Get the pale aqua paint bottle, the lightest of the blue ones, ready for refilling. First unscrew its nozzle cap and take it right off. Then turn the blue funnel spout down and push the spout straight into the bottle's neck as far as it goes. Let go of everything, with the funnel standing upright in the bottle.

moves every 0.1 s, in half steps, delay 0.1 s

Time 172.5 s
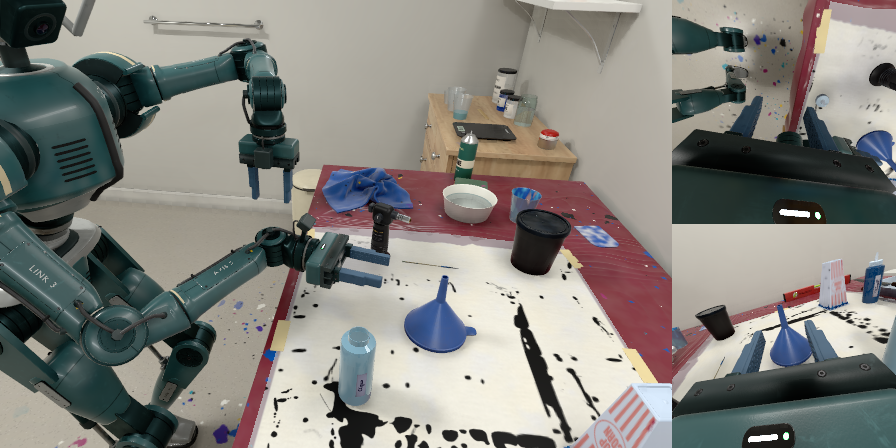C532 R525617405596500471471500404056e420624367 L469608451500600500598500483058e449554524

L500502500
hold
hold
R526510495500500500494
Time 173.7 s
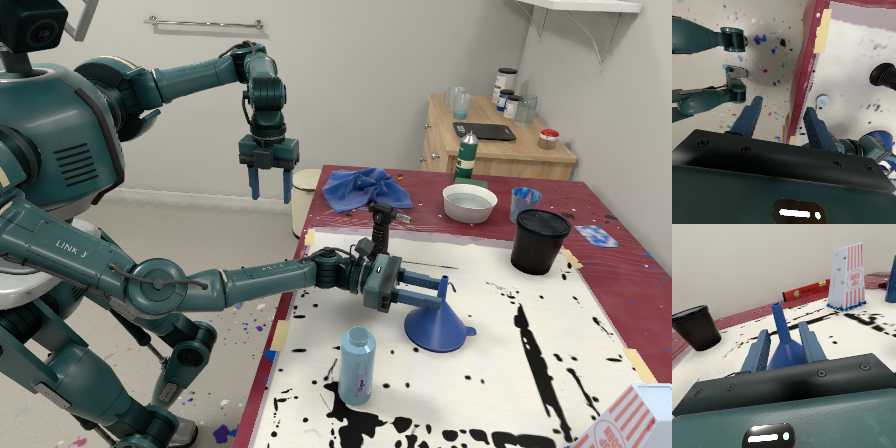C532 R552624398595499470470500405040e434611382 L469609451500600500598500483058e448555524

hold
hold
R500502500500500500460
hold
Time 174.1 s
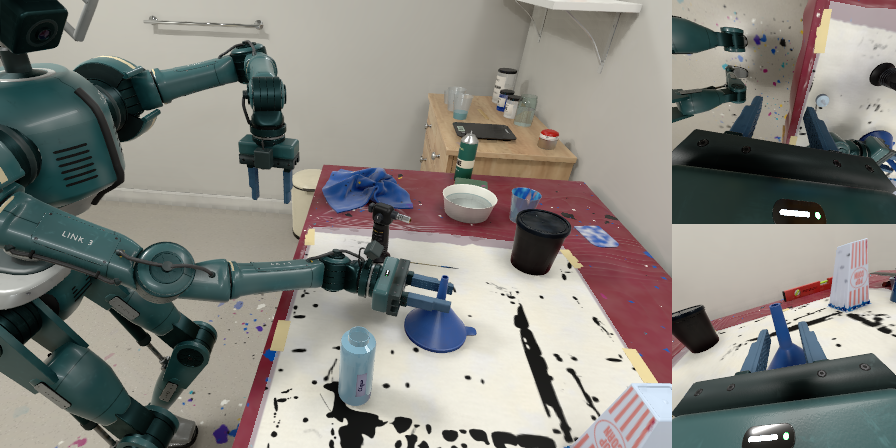C532 R555625397595500470470500405040e435608385 L469609451500600500598500483058e448555524

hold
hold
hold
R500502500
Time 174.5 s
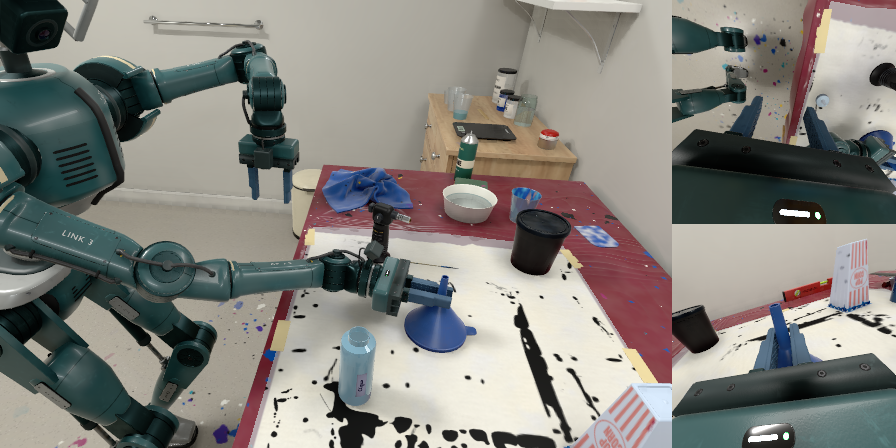C532 R555625397595499470470500405017e435607385 L469609451500600500598500483058e448555524

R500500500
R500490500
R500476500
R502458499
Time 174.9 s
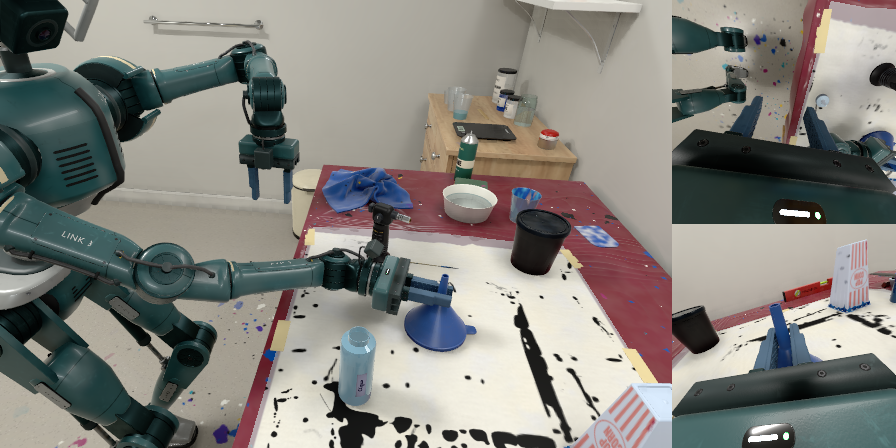C532 R555623397595500470470500405017e435608385 L469609451500600500598500483058e448555524

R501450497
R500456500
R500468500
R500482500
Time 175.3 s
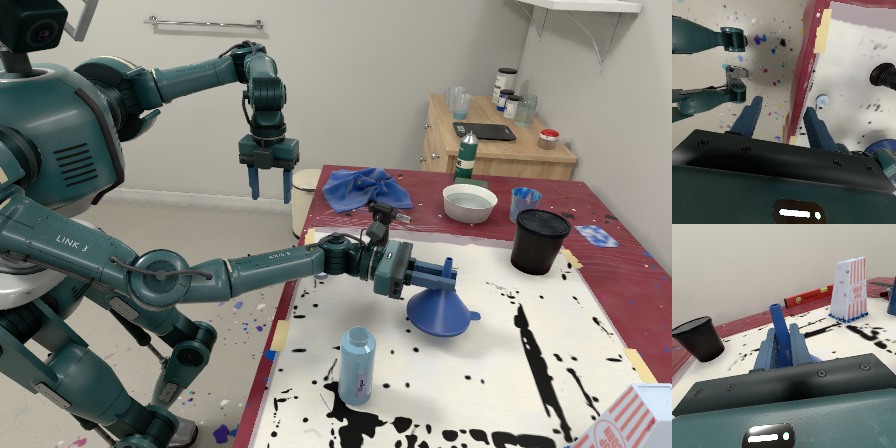C532 R555615397595500470470500405017e436608380 L469609451500600500598500483058e448555524

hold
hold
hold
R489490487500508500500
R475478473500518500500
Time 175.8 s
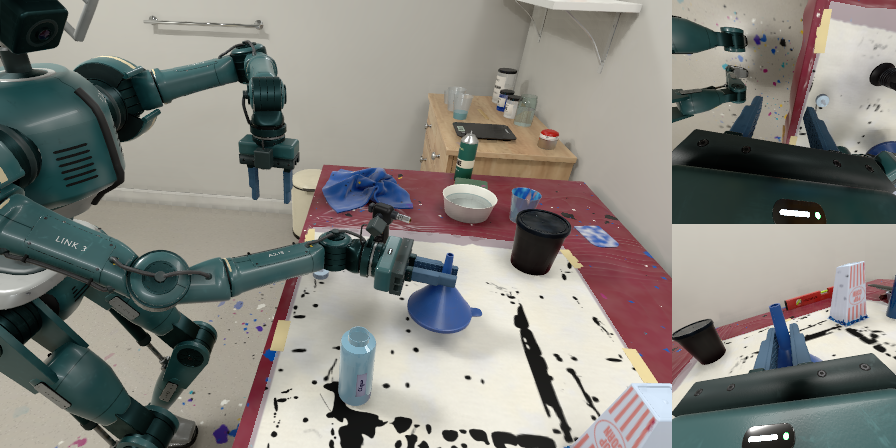C532 R555613397595500470470500405017e436607380 L469609451500600500598500483058e448555524

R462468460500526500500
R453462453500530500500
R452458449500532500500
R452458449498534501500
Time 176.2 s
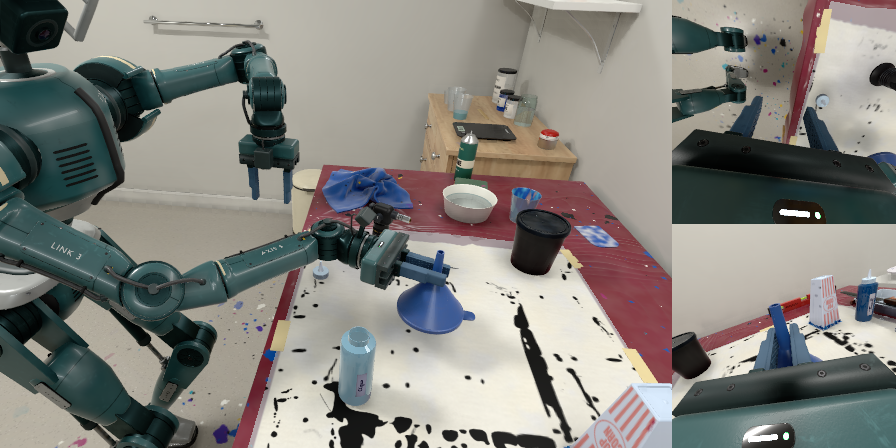C532 R548607390589500454454500411017e434610376 L469609451500600500598500483058e448555524

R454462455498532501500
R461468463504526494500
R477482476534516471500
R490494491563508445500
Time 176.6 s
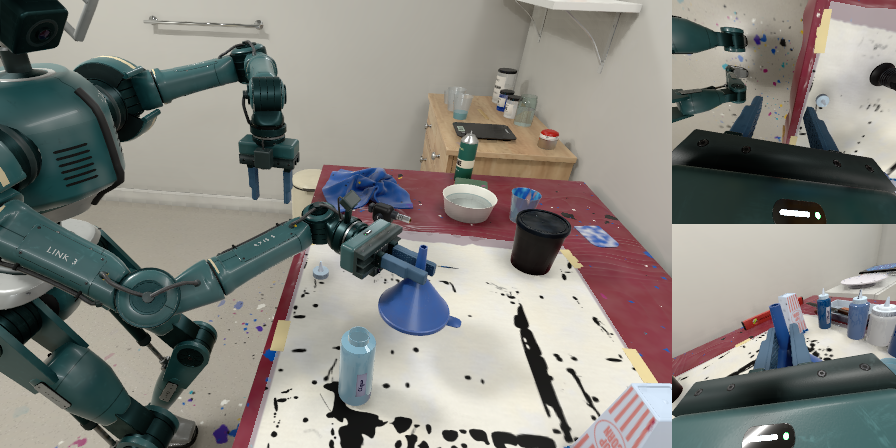C532 R538599380577500436436502423017e433611374 L469609451500600500598500483058e448555524

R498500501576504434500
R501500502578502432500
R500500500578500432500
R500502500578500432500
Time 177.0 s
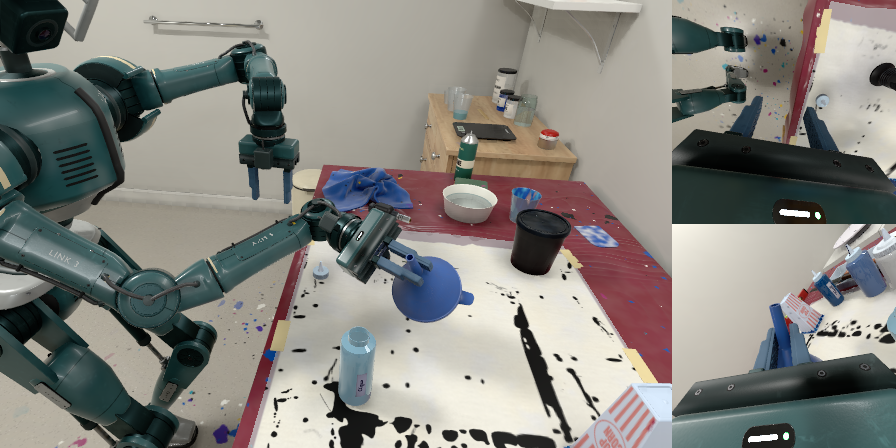C532 R537598379575500434450565443017e432613378 L469609451500600500598500483058e448555524

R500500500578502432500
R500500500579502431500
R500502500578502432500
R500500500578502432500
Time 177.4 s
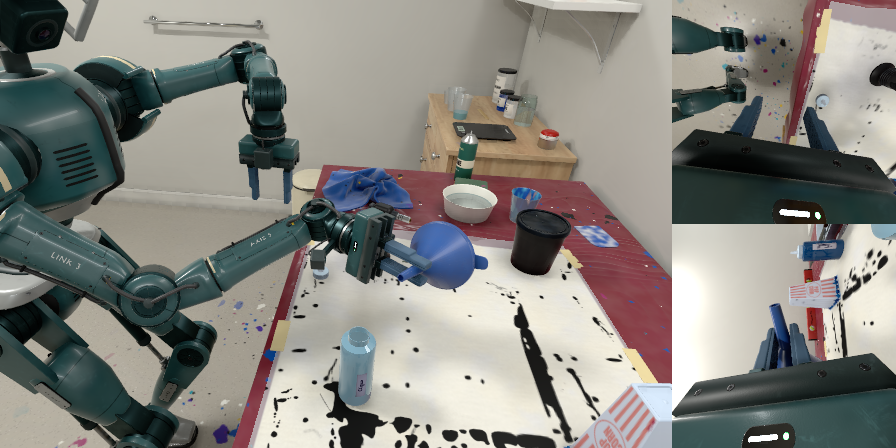C532 R537598379575501434495600495017e430616382 L469609451500600500598500483058e448555524

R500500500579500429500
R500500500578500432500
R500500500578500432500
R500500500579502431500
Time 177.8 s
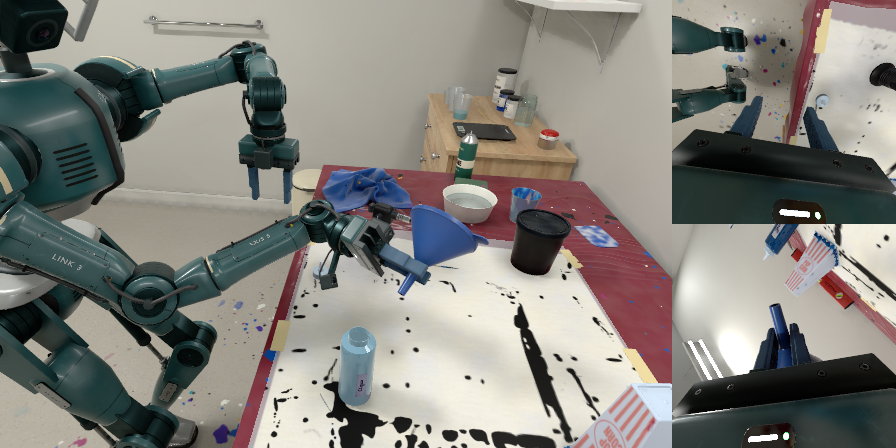C532 R537598379575500434542576549017e428618385 L469609451500600500598500483058e448555524

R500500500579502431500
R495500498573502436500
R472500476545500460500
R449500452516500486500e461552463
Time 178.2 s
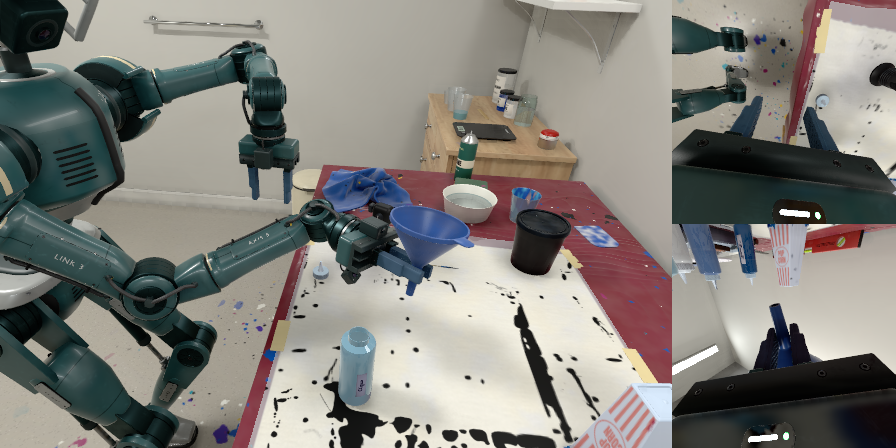C532 R536598379575500434566510575017e427619389 L469609451500600500598500483058e448555524

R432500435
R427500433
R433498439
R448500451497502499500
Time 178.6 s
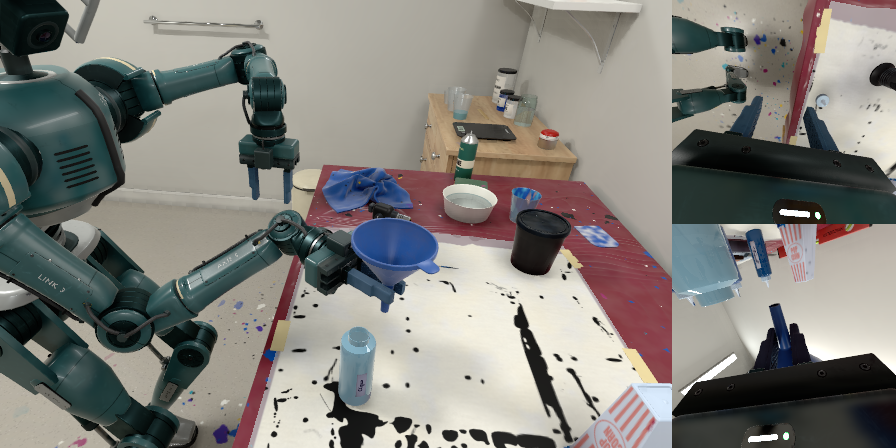C532 R523598367576501435565500576017e417631380 L469609451500600500598500483058e448555524

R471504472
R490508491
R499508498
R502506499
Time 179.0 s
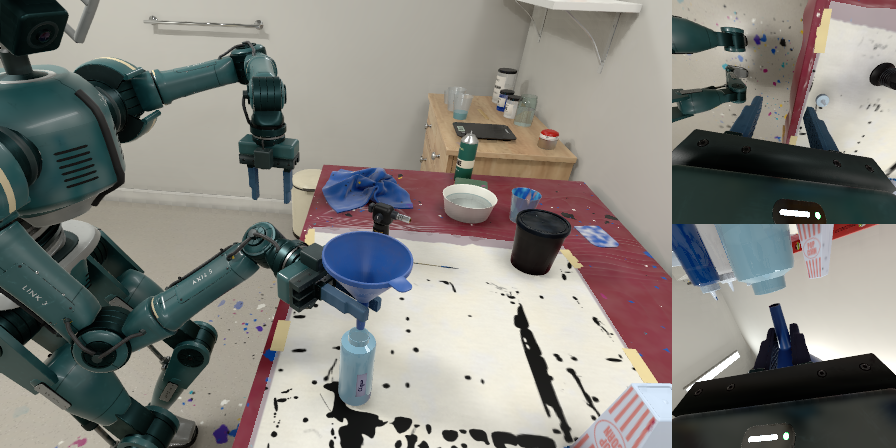C532 R516599360575500434566500575017e411635376 L469609451500600500598500483058e448555524

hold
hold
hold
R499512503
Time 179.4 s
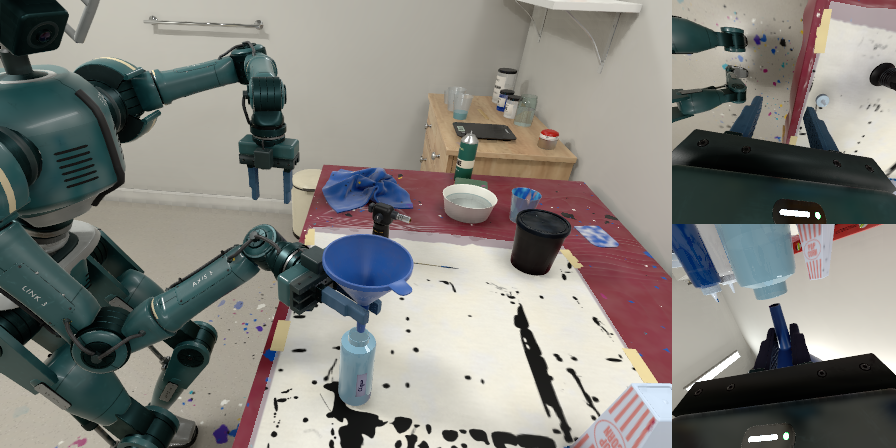C532 R516600360575500434566500575017e410635376 L469609451500600500598500483058e448555524

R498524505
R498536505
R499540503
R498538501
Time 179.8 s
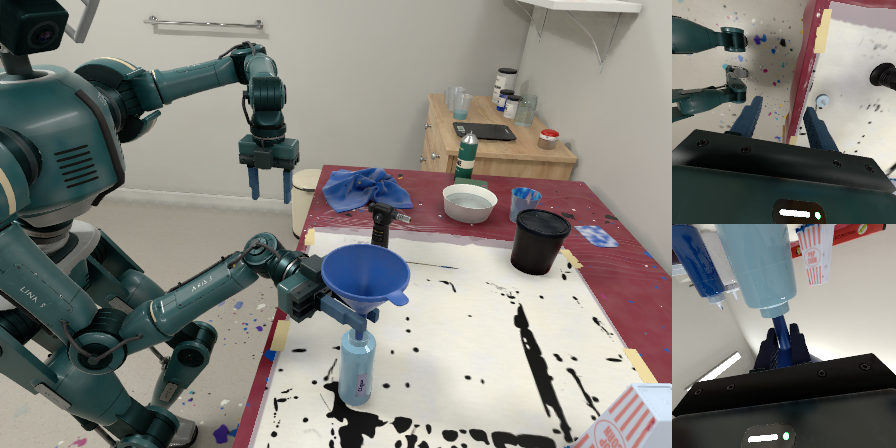C532 R516606361575500434566500575017e409636376 L469609451500600500598500483058e448555524

R500530500502500499514
hold
R500498500500500500524
R500488500
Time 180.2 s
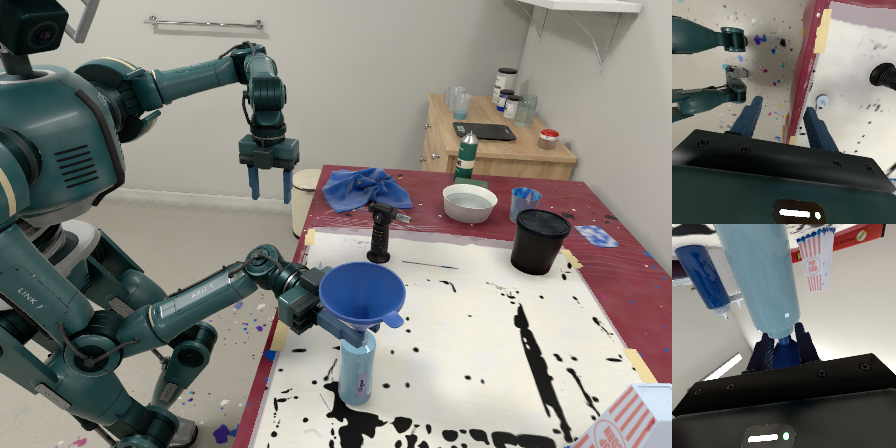C532 R516611361575500434566500575034e406637376 L469609451500600500598500483058e448555524

R500484500500500500520
R500484500
R500484500500500500519
R500484500
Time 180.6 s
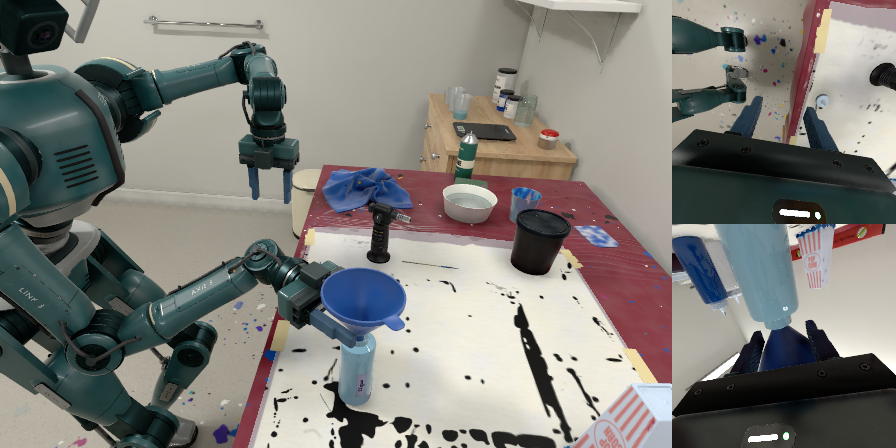C532 R516607361575500434566500575063e407637376 L469609451500600500598500483058e448555524

R500488500500500500519
R500492500
R500496500500500500524
hold
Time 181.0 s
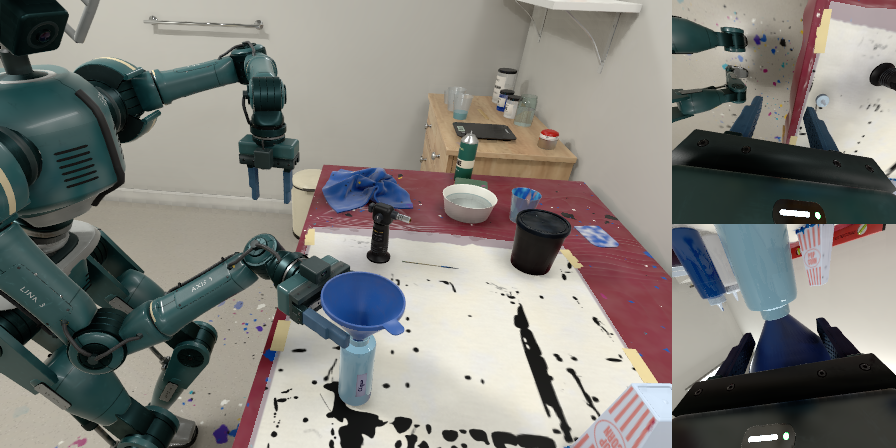C532 R516605361575500434566500575091e408636376 L469609451500600500598500483058e448555524

hold
hold
hold
hold
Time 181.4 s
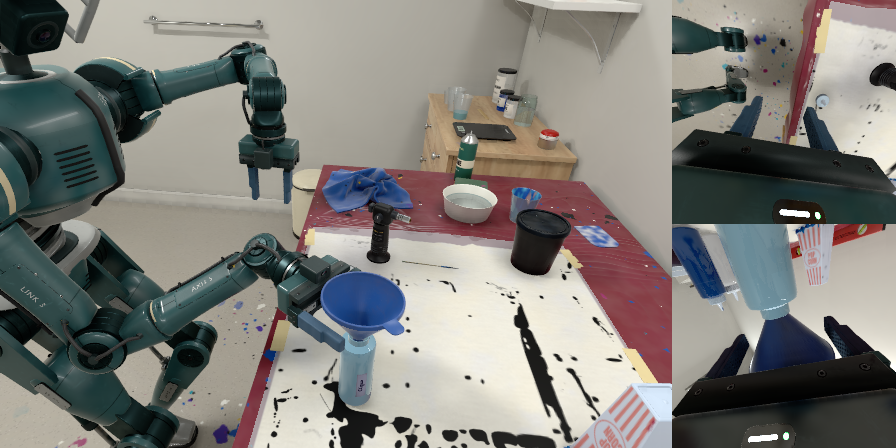C532 R516605361575500434566500575105e408636376 L469609451500600500598500483058e448555524

R486500514
R468500529e480510505
R452502543
R442502551
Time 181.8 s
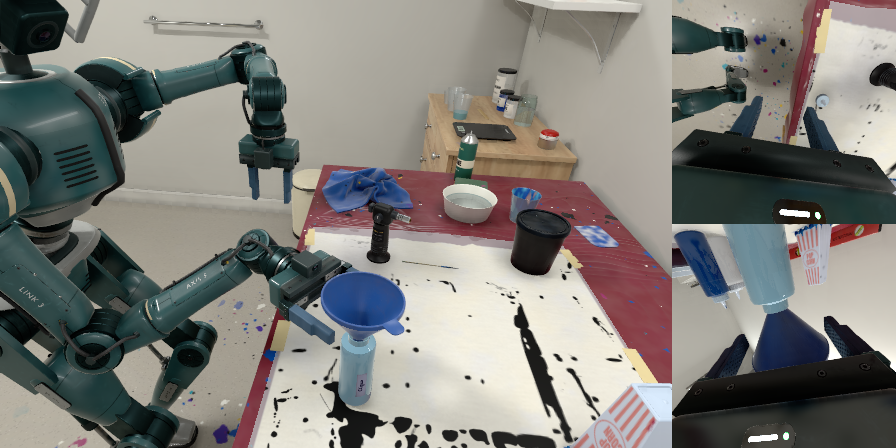C532 R511605365576500434566500576105e406638377 L469609451500600500598500483058e448555524

R434500558
R434496558
R444496550
R458498536
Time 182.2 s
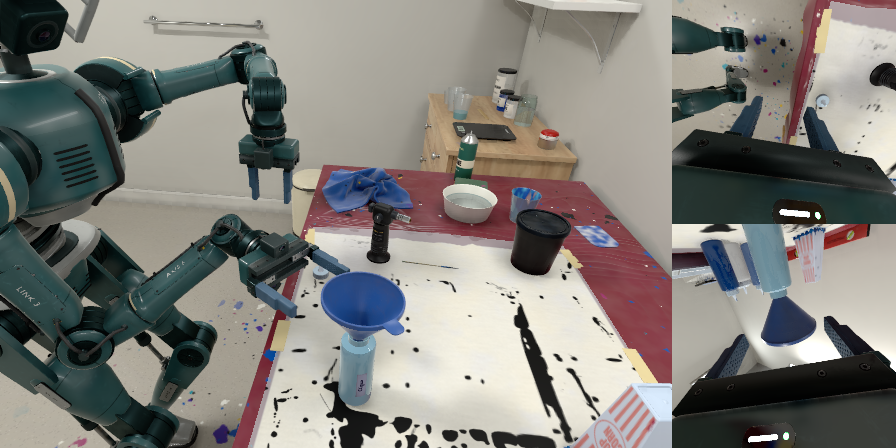C532 R497605377576500435565500576105e397642383 L469609451500600500598500483058e448555524

R477500519
R492500507
hold
hold
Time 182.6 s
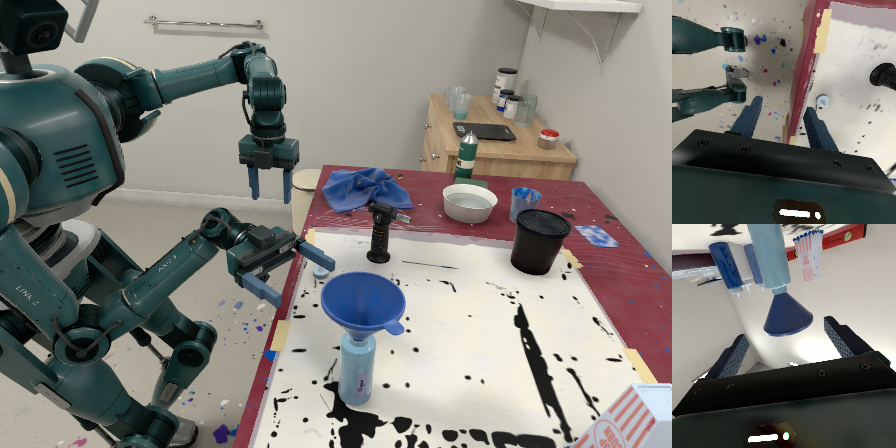C532 R493605381576500434566500576105e394643385 L469609451500600500598500483058e448555524

hold
hold
hold
hold
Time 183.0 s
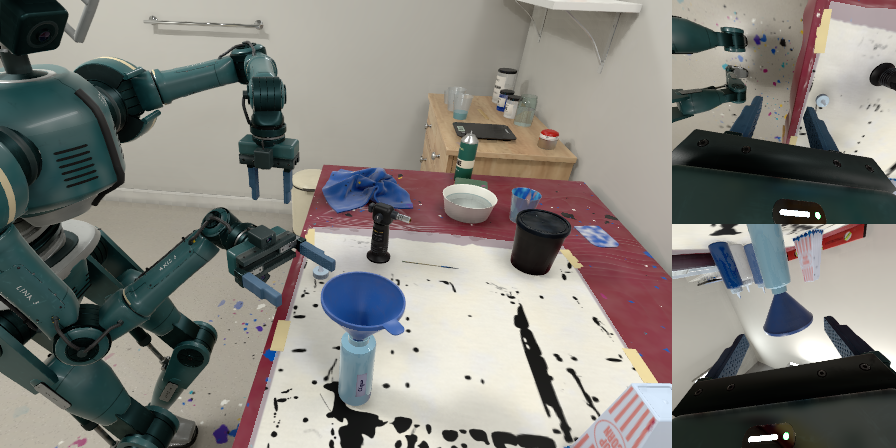C532 R493605381576500434566500576105e394643385 L469609451500600500598500483058e448555524

hold
hold
hold
hold
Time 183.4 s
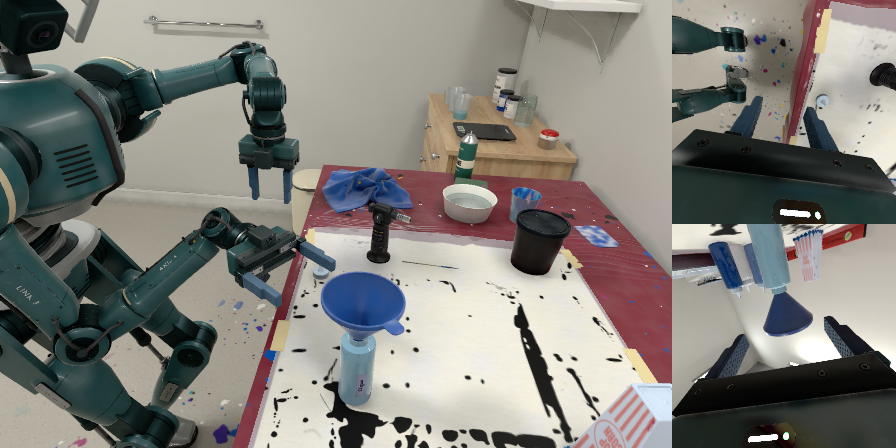C532 R493605381576500434566500576105e394643385 L469609451500600500598500483058e448555524

done
